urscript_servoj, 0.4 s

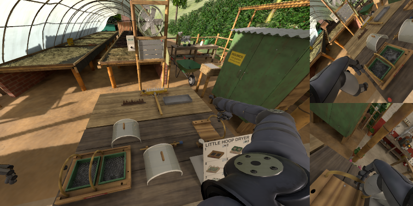R joints 42 76 -67 57 53 -68 103, 375 -771 162, 0 -1 -100, -32 -95 1, 6, tips 15 35 124, 24 56 126, 6 56 125, -10 40 63, -21 39 57. L joints 9 59 15 126 79 -90 -5, 419 330 378, 0 0 -100, -82 58 0, 29, tips 15 -25 124, 24 -69 125, 6 -69 125, -10 -40 66, -22 -39 60. Torso joints 912. Base. Head -28 38. Camera 126 -41 775, 69 -37 -62, -48 -88 0
servoj([0.7414, 1.3324, -1.1669, 1.0022, 0.9318, -1.1844, 1.8054]) # right
rq_move(240) # right
set_thumb([0.015, 0.035, 0.124]) # right
set_index([0.024, 0.056, 0.126]) # right
set_middle([0.006, 0.056, 0.125]) # right
set_ring([-0.010, 0.040, 0.063]) # right
set_little([-0.021, 0.039, 0.057]) # right
servoj([0.1555, 1.0232, 0.2656, 2.2004, 1.3840, -1.5737, -0.0809]) # left
rq_move(179) # left
set_thumb([0.015, -0.025, 0.124]) # left
set_index([0.024, -0.069, 0.125]) # left
set_middle([0.006, -0.069, 0.125]) # left
set_ring([-0.010, -0.040, 0.066]) # left
set_little([-0.022, -0.039, 0.060]) # left
set_torso([0.912])
set_base([0.000, 0.000, 0.0000])
set_head([-0.4966, 0.6717])

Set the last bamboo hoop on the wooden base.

servoj([0.7767, 1.4195, -1.1307, 1.1244, 0.9344, -1.2633, 1.7747]) # right
rq_move(255) # right
set_thumb([0.016, 0.050, 0.119]) # right
set_index([0.022, 0.047, 0.123]) # right
set_middle([0.006, 0.050, 0.122]) # right
set_ring([-0.010, 0.040, 0.059]) # right
set_little([-0.021, 0.039, 0.054]) # right
servoj([0.1539, 1.0228, 0.2677, 2.2005, 1.3843, -1.5739, -0.0819]) # left
set_index([0.024, -0.068, 0.125]) # left
set_middle([0.006, -0.068, 0.125]) # left
set_little([-0.021, -0.039, 0.060]) # left
set_base([0.000, 0.000, -0.0002])
